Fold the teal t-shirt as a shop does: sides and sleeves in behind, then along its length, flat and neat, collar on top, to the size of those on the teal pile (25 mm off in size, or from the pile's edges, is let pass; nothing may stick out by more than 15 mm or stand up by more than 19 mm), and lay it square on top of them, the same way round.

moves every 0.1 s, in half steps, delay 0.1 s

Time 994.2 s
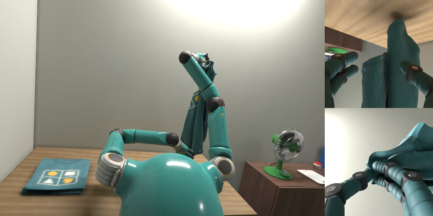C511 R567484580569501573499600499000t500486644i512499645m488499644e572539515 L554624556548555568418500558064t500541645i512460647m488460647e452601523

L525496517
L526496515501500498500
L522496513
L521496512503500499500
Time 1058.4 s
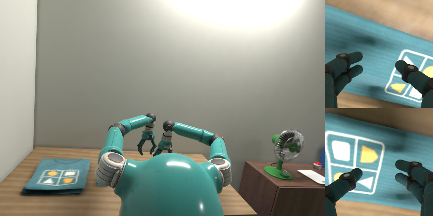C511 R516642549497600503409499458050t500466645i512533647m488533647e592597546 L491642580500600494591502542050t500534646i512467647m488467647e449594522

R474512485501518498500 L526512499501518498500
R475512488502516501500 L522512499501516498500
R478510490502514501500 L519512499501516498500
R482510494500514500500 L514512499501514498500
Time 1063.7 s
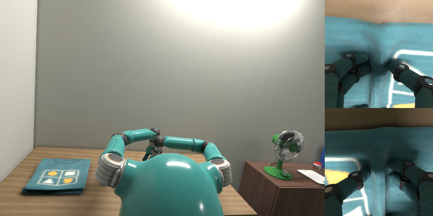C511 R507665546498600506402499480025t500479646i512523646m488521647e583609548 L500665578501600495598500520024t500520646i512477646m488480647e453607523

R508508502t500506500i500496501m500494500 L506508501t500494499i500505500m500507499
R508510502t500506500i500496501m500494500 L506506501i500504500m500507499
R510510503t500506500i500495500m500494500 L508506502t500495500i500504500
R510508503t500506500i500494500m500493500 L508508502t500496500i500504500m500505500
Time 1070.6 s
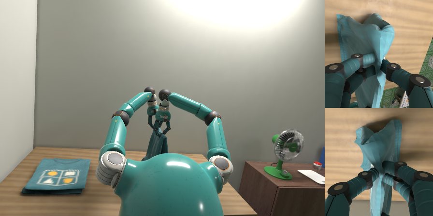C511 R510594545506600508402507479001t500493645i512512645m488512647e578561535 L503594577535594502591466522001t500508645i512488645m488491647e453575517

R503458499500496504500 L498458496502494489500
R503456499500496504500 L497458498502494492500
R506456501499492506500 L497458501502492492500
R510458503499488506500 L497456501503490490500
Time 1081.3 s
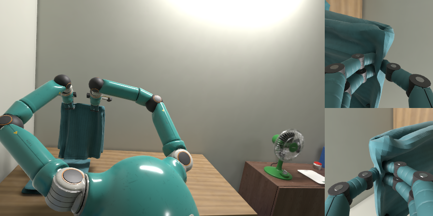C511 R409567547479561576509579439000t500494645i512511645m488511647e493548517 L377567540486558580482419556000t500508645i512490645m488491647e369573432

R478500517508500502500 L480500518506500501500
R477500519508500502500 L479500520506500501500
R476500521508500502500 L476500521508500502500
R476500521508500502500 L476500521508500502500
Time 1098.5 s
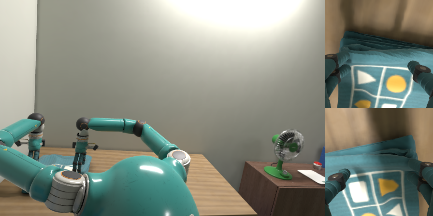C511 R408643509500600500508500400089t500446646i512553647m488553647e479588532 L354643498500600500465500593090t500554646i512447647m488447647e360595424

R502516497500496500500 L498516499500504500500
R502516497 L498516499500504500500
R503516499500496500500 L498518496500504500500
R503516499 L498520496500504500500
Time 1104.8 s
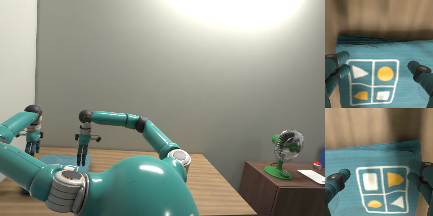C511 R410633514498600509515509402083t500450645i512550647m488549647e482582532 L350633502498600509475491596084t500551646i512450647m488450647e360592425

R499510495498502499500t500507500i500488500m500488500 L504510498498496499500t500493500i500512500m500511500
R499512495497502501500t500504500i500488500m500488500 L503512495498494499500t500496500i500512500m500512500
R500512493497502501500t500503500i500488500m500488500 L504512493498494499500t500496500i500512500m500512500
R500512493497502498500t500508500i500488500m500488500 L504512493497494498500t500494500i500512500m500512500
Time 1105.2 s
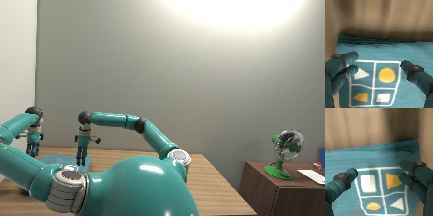C511 R409635513499600507514507401061t500458645i512537647m488537647e481583532 L351635501498600507472493596063t500542646i512463647m488461647e360593424

R500514493497502498500t500512500i500489500m500490500 L506512494496494500500t500489500i500511500m500512500
R499514495496504500500t500512500i500495500m500495500 L506514494496494500500t500488500i500505500m500506500
R500514493t500511500i500496500m500496500 L506514494497496498500t500488500i500504500m500505500
R500514493498502499500t500505499i500495499m500494499 L504514493498494499500t500497499i500504499m500504499
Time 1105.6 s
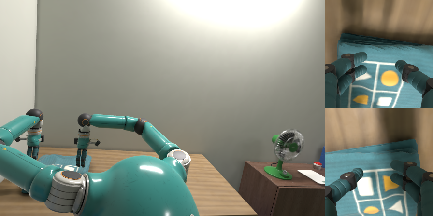C511 R409638511499600505511505401039t500469645i512525647m488525647e481585533 L352638499498600504468495594041t500532646i512475647m488474647e360594424

R498514492498504499500t500502500i500498500m500498500 L504514493498494499500t500492498i500510498m500510498
R498512492496504500500t500505499i500496499m500496499 L504514493497494498500t500498499i500502499m500502499
R499512495t500511497i500493498m500493498 L506514494496496500500t500491498i500504499m500505499
R500512496497502501500t500501500i500499500m500499500 L505512496497496501500t500500501i500496501m500496501
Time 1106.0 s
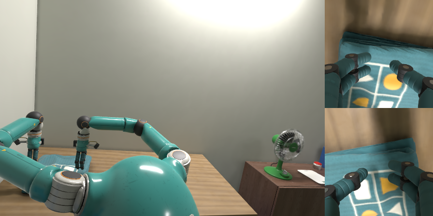C511 R409641509500600502509502400028t500476645i512521646m488521646e480588533 L353641498499600502463498593027t500524644i512481646m488480646e359595423

R500510496498502499500t500498501i500503501m500503501 L503510495498496499500
R500508496498502499500 L503508495498496499500
R500508496 L502508497498496499500
R501510498 L501510498
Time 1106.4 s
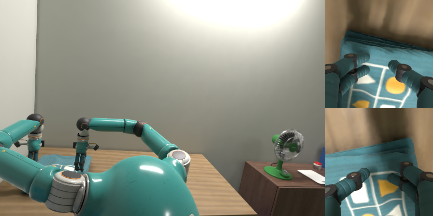C511 R409643508500600501507501400028t500476645i512522647m488522646e480589533 L354643497499600500460499592029t500524645i512478646m488478647e359596423

R501512498 L500512500500502500500
R501516498 L498516499
R503518499 L498518499500502500500
R502520501498498499500 L498520499500502500500
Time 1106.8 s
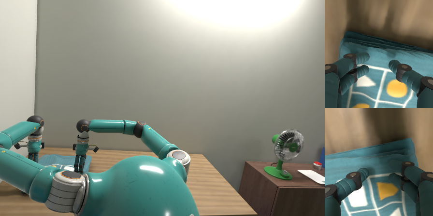C511 R409646508500600501508501400029t500476645i512523647m488523647e480590533 L354646496499600500461500592030t500524645i512478646m488477647e359597422

R502520501 L500520500500504500500
R503520499 L498520499
R503518499 L498518499500502500500
R500516500502498501500 L498516499500502500500
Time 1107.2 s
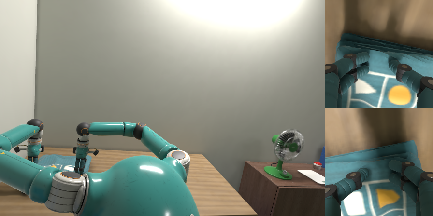C511 R410650508501600500509500400029t500476645i512523647m488523647e480593534 L354650496500600500463500593030t500524645i512478646m488477647e359599422

R500512500 L500514500
L500508500
R500502500
R500502500
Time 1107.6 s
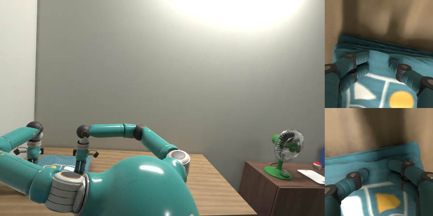C511 R410653508500600501509501400029t500476645i512523647m488523647e480594534 L353653496499600500463500593030t500524645i512478646m488477647e359600422

hold
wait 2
R500504500 L500506500
R500508500 L500508500
R500510500 L500510500
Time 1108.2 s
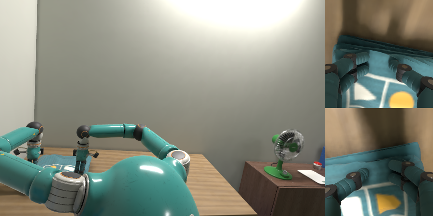C511 R410653508500600501509501400029t500476645i512523647m488523647e480594534 L353653496500600500463500593030t500524645i512478646m488477647e359600422

R500510500 L500510500
R500510500 Li500499500
R500510500t500499501 L500510500
R500512500498500499500 L500512500
Rm500502500
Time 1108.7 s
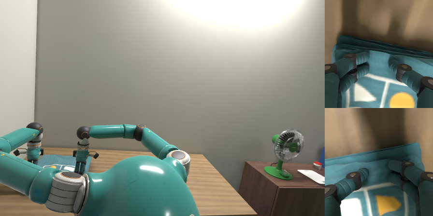C511 R410654508500600501509501400029t500476645i512522646m488522646e480595534 L353654496499600500463500593029t500524645i512478646m488478646e359601422

R499512502m500502501 L500512500m500499501
R499514502 Li500498501m500498501
Rm500502501 L499512502
Rm500502501 L499514502
Ri500502500 Lt500500501
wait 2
Ri500502501m500503502
Li500498501
Rt500499500 Li500498502
L500512500
Lt500501500m500498502
hold
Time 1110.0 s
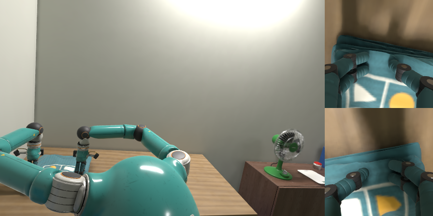C511 R410654508500600500509500400030t500476645i512523646m488522647e480595534 L353654496499600500463500593030t500524646i512477647m488477646e359601422

Li500497501
Ri500502501
Rm500504501
R500512500t500495500i500507501m500508501 Lt500504500i500494501m500494501
R499502502501500498500t500485500i500517500m500519500 L499504502500502500500t500514500i500484500m500484501
R499492502503498499500t500474499i500529499m500531499 L499492502502502501500t500525499i500472499m500472500
R499480502504498500500t500463498i500538497m500541497 L499480502504502500500t500535497i500461496m500461497
R501470503504498500500t500466496i500535495m500538495 L499470502504504500500t500536496i500462495m500462495
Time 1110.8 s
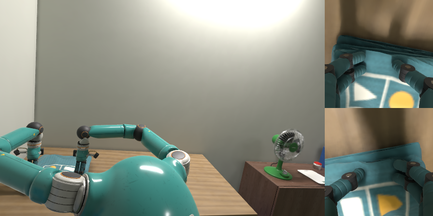C511 R410653508500600501510501400052t500465645i512535647m488534647e480595534 L353653496499600500464500593048t500533645i512467647m488468648e359601422

R499466506504498500500t500473495i500516498 L498466503504504500500t500515499i500477496m500478496
R499466509504498500500t500485497i500497501m500499501 L498464508506504501500t500499501i500499500m500501500
R498466511504498500500t500502501i500489503m500487503 L496464511505504503500t500492502i500511502m500511502
R497464512506498501500t500513504i500490502m500485504 L495466513503504502500t500493502i500513503
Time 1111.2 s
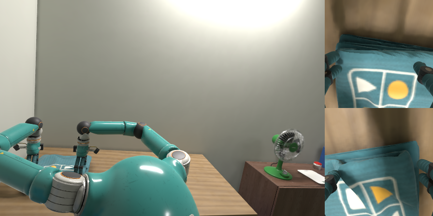C511 R410645509499600505512505401117t500429641i512561645m488566644e480590533 L353645498499600505467495594105t500559644i512436644m488438645e359597421

R497466517506498501500t500515504m500490502 L495468516504504500500
R497470521504498500500t500511503 L493470519506504501500m500503501
R496472523504498500500t500506501 L491472523506504501500
R495474525506498501500 L492474525506504501500
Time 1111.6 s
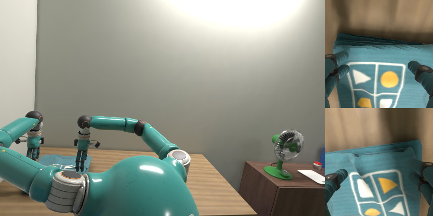C511 R409639513499600508513508401093t500443645i512554646m488554647e481587533 L352639501498600508470492595091t500554646i512446646m488446646e359595423

R495478527506498501500t500501500 L491478527505504503500
R494482529506498501500e500482496 L490482529505506503500
R494484529504498500500 L489484531506504501500
R494486529504498500500 L489486531504504500500
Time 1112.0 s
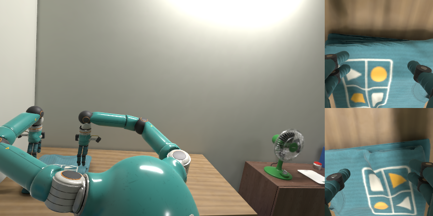C511 R408634519498599513514513402090t500446646i512554646m488553647e481583532 L350634507497599512474488596090t500554646i512447646m488447647e361594428

R493490531504498500500 L489490531503504502500
R493492531504498500500 L490492529503504502500
R495494527504498500500 L492494525504502500500
R497496521 L492496521504502500500
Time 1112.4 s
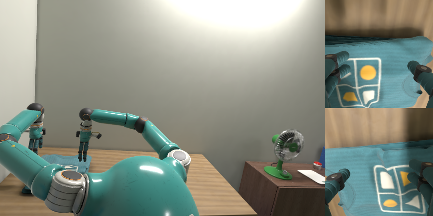C511 R407631526498599515516516402090t500446646i512554646m488553647e481582532 L347631513497599515477485596090t500554646i512447646m488447647e364593434

R499498513502500501500 L495498513
hold
hold
hold
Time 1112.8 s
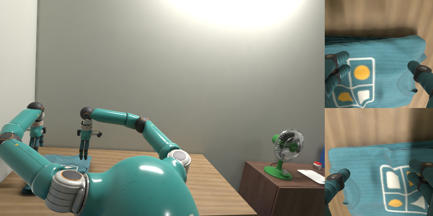C511 R407630529497599517516517403090t500446646i512554646m488553647e482582532 L347630516497599517477483596090t500554646i512447646m488447647e365593437

R499502495t500491500i500508500m500509500
R496506491502500501500t500487500i500513500m500514500
R495508485i500513500m500514500
R495508485503500499500t500493500
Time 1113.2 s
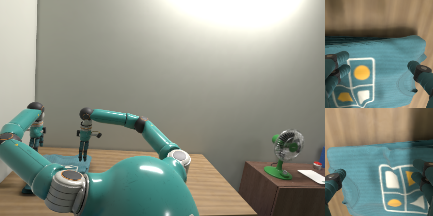C511 R406631527497598518516518403113t500435646i512564647m488565647e481583532 L346630516497599517477483596090t500554646i512447646m488447647e365593436

R493510484504500500500t500496500i500504500
R494514483
R495516485503500502500
R495520488
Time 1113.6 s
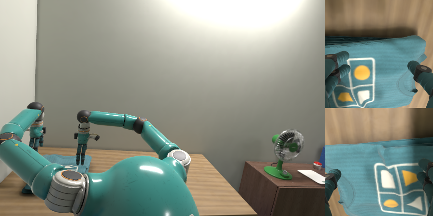C511 R405633524497598520516520403120t500431646i512568646m488568647e480583531 L346630516497599517477483596090t500554646i512447646m488447647e365593436

R497522489502500501500
R497524489504500500500
R496526491
R498528492502500501500
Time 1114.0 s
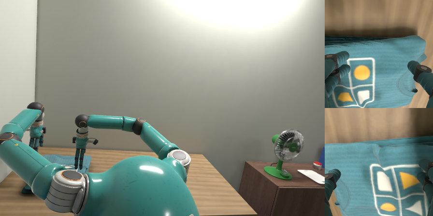C511 R404638522496597523516523404120t500431646i512568646m488568647e478585530 L346630516497599517477483596090t500554646i512447646m488447647e365593436

R500528496502500501500e499508502
R501526498503500502500e499506502
R499522497e501508503
R500520500502500501500e501508503
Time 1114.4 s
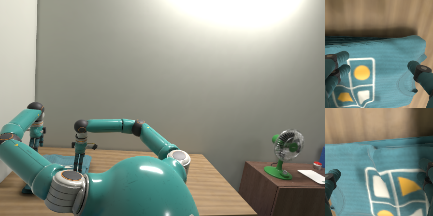C511 R404644521495597525515525405120t500431646i512568646m488568647e478587531 L346630516497599517477483596090t500554646i512447646m488447647e365593437

R500512500
hold
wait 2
R500502500
R500504500
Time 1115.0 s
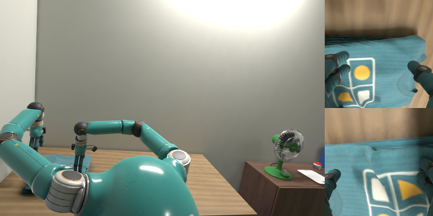C511 R404646521495597525516526405120t500431646i512568646m488568647e478588531 L346630516497599517477483596090t500554646i512447646m488447647e365593436

R500506500
hold
R500504500
R500506500
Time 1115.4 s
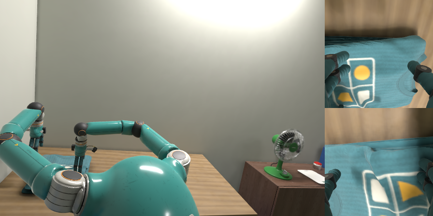C511 R404647521495597525516526405120t500431646i512568646m488568647e478589531 L346630516497599517477483596090t500554646i512447646m488447647e365593436

R500506500
R500504500
R500504500
R500506500
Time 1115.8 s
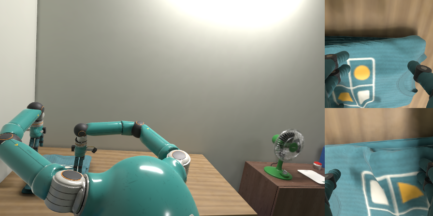C511 R404648521495597525516526405120t500431646i512568646m488568647e478589531 L346630516497599517477483596090t500554646i512447646m488447647e365593436

R500506500
R500504500
R500504500
R500504500i500499500
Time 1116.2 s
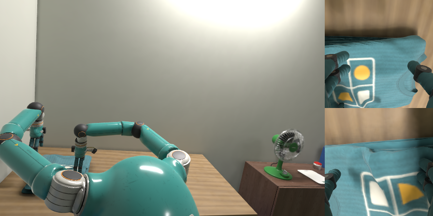C511 R404649521495597525516526405120t500431646i512568646m488568647e478590531 L346630516497599517477483596090t500554646i512447646m488447647e365593436

R500504500m500499500
hold
R501504498
R502504497
R503502495
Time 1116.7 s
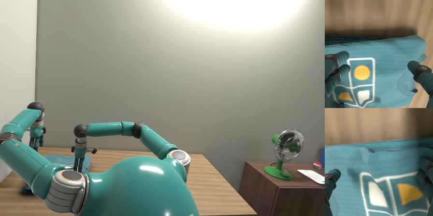C511 R404650520495597525516525405119t500431646i512567646m488567647e478590531 L346630516497599517477483596090t500554646i512447646m488447647e365593436

R501504494
R501504494i500501500m500502499
R504504493i500502500
R504504493
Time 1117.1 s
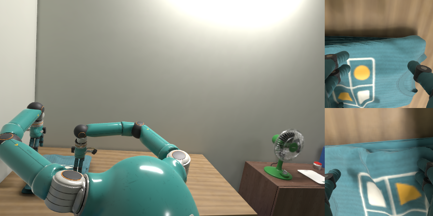C511 R404650519495597525515526405118t500431646i512566647m488566647e478590531 L346630516497599517477483596090t500554646i512447646m488447647e365593436

R502504492i500503500m500503499
R502504492i500504500m500504499
R502504492i500505499
R502504492i500506498
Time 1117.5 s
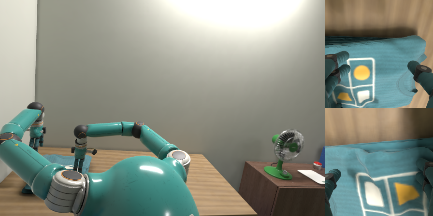C511 R405650518495597525515526405118t500431646i512565648m488567646e478590531 L346630516497599517477483596090t500554646i512447646m488447647e365593436

R503504490i500507498
Ri500507498
R504504493i500507498
R503504490m500503500
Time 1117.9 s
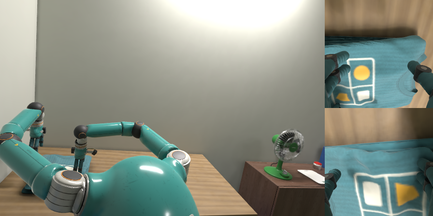C511 R405650517495597525515526405119t500431646i512566648m488568646e478590531 L346630516497599517477483596090t500554646i512447646m488447647e365593436

R503504490i500507498
hold
Ri500507497m500502499
hold
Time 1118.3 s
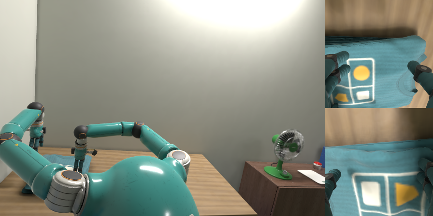C511 R405650516495597525515525405120t500431646i512568647m488568647e478590531 L346630516497599517477483596090t500554646i512447646m488447647e365593436

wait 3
Ri500503499
hold
R500500500500500500500
R501496498i500502500
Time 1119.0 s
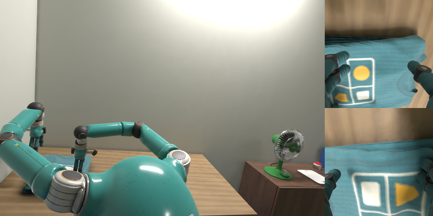C511 R405650516495597525515526405121t500431646i512570646m488569646e478590531 L346630516497599517477483596090t500554646i512447646m488447647e365593436

R501494498503500499500m500501500
R501490498i500501500
R500486500
R500480500i500499500m500499500
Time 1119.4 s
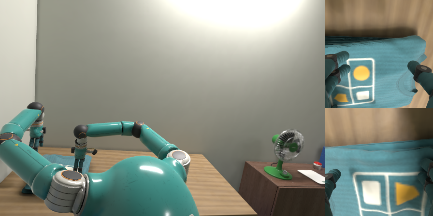C511 R406648516495597526515526405122t500431646i512571646m488570646e478589531 L346630516497599517477483596090t500554646i512447646m488447647e365593436

R500474500i500498501
R499468502i500497501
R499464502
R500462500m500499500
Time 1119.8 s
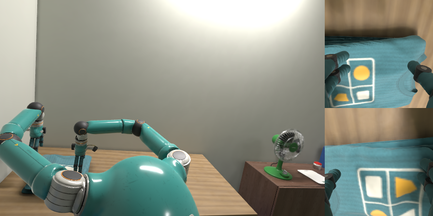C511 R405642516495596526515526405121t500431646i512569646m488569646e478586530 L346630516497599517477483596090t500554646i512447646m488447647e365593436

R500462500
R499464502
R500470500
R500480500
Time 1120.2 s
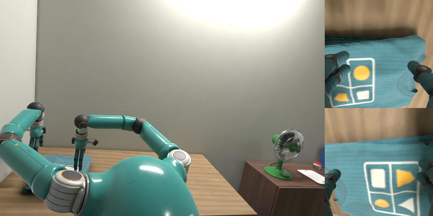C511 R406634516495596526515526405120t500431646i512568647m488568646e478582529 L346630516497599517477483596090t500554646i512447646m488447647e365593436

R500488500
R500494500
hold
hold
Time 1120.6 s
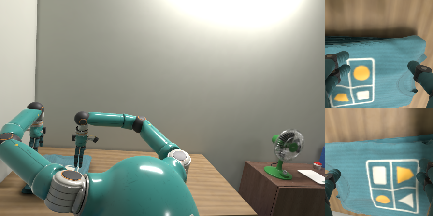C511 R406631516495597526515526405120t500431646i512568647m488567646e478581529 L346630516497599517477483596090t500554646i512447646m488447647e365593436

R500490500 L500490500t500503500i500497500m500497500
R503478499502498501500 L501480498502500501500t500511500i500489500m500489500
R503472499e505480496 L502472497t500514501i500487501m500484500
R504470498503500499500e505474491 L502470497502500501500t500511500i500488500m500486499
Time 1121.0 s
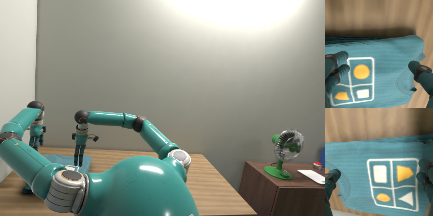C511 R406629516495596526516527405120t500431646i512568647m488567646e479580529 L347628516497598517477482596096t500557646i512444647m488444647e365592436

R506466497e504478493 L501468494t500507500i500491500m500491500
R508464495502500501500 L503468490502500501500t500506499
R509464493503500502500 L505466487504500500500m500499500
R511466490 L507468483504500500500t500502500
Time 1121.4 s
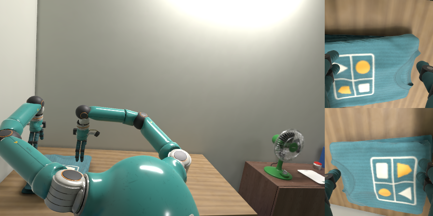C511 R407621515494596528516528405120t500431646i512568647m488567646e480574527 L347620514496598519478481595125t500571646i512430647m488429647e365588434

R512464488503500499500 L505466480
R513466487503500499500 L507468476502500501500t500499500
R514470485504500500500 L509470473503498502500
R515472483 L510472471
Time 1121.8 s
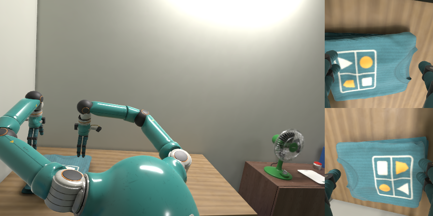C511 R410613512494595530516531406120t500431646i512568647m488567646e481570526 L349613510495598522477478595125t500572646i512429647m488430647e363585428

R516474481502500501500 L509474468503500499500
R516476481502500501500e513468489 L509478468
R516480481503500499500e515462486 L509482468502500501500
R516482481503500499500e512472488 L511484469
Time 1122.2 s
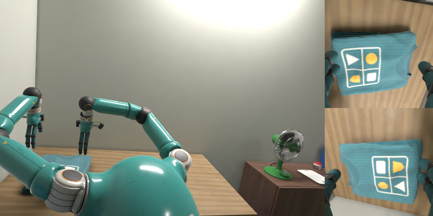C511 R413608508493594532515533407120t500431646i512568647m488567646e483564524 L351608503495597524477476594125t500571646i512429647m488430647e361584422

R512486484e507484492 L510486471503500499500
R510490487 L509490477
R507494492502500501500 L504494486
hold
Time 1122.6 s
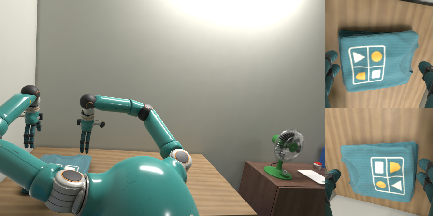C511 R416605505493594533516534407120t500431646i512568647m488567646e484562522 L353605498494597525477474594125t500571646i512429647m488430647e361584417

hold
hold
hold
hold
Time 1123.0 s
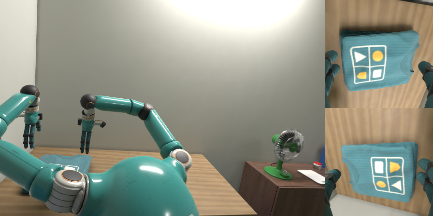C511 R416605505493594534515535407120t500431646i512568647m488567646e485561522 L353605497495597525477474594125t500571646i512429647m488430647e360583416

hold
hold
hold
hold
